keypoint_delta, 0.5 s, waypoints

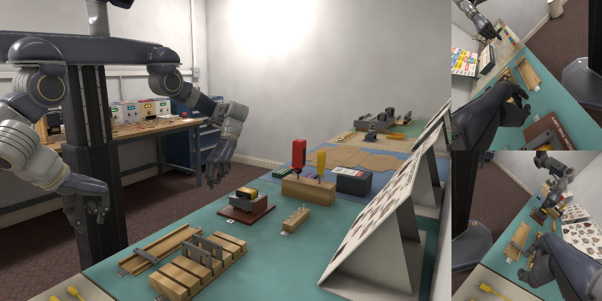R -303 316 595, 3 100 3, 61 -4 79, 15, tips 15 26 124, 16 68 126, 6 44 74, -10 40 66, -21 39 59. L -23 348 929, 12 99 5, 61 -11 78, 5, tips 19 -56 117, 21 -87 126, 5 -64 105, -9 -33 67, -20 -34 62. Base. Camera 479, 0 25 97, 100 2 0

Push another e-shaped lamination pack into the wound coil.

R500500500497500496503500503t500500500i500500500m500500501r500500500l500500501 L513501412457506457451491450t500500499i500500500m500490509r500500499l501500500 B500500500
